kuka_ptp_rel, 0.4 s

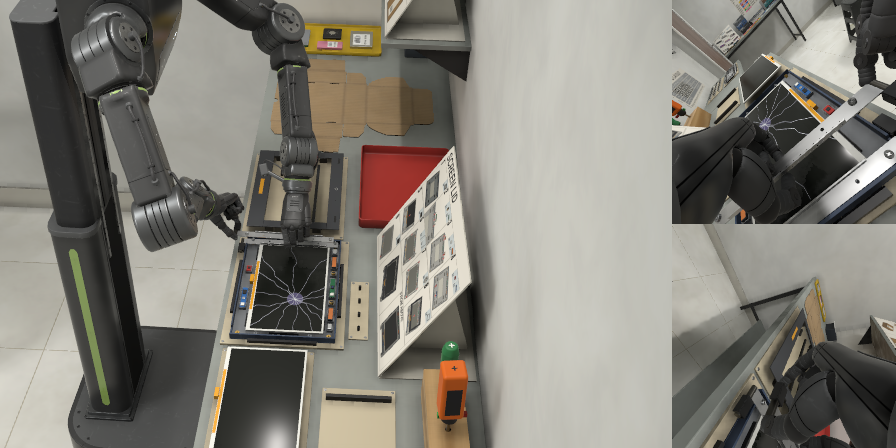R joints 32 44 -111 114 -35 -37 33, 243 -52 62, 50 3 -87, -1 100 3, 23, tips 12 14 104, 13 62 105, 5 38 53, -8 36 47, -18 35 43. L joints 54 14 -111 76 73 -21 -23, 366 -67 41, 0 0 -100, -1 100 0, 3, tips 15 -28 91, 15 -51 91, 5 -36 63, -8 -34 56, -18 -33 50. Torso joints 925. Base. Camera 535 -1562 1340, -4 77 -64, 100 6 2

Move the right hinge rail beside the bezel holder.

R: PTP_REL {A1 0.04, A2 0.04, A3 0.02, A4 -0.04, A5 0.00, A6 0.12, A7 0.06}
R: GRIP(7.9)
L: PTP_REL {A1 0.01, A2 -0.09, A3 -0.01, A4 -0.14, A5 0.20, A6 -0.02, A7 -0.16}
L: GRIP(3.1)
SET_base({forward -5.6, left 92.0, turn_left -0.09})
